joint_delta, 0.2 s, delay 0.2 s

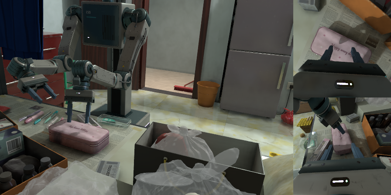R joints 44 -17 56 45 -81 109, 739 118 160, 12 86 -50, 99 -14 0, 60. L joints 37 2 78 -7 -91 18, 752 287 102, 39 15 -91, 36 -93 0, 60. Torso joints 501. Camera 1454 856 522, -88 -35 -34, -39 92 5

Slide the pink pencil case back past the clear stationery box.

L491501492502518509500
